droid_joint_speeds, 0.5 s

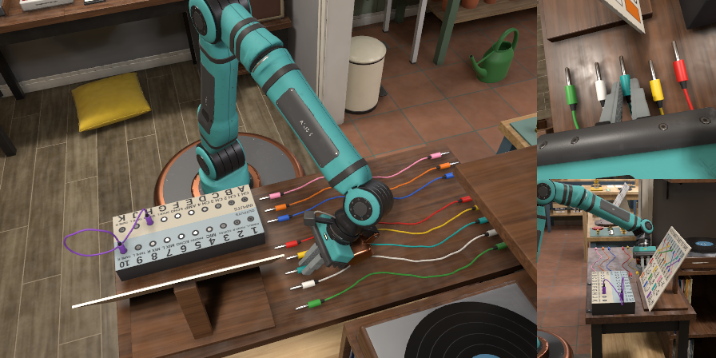R joints -40 9 109 -34 79 -57, 602 290 820, 18 -56 -81, -95 -31 0, 13. Camera 1148 280 1726, -67 -7 -74, -5 100 -6

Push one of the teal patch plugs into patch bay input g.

[0.22, -0.20, -0.18, 0.48, 0.19, 0.03, 1.00]
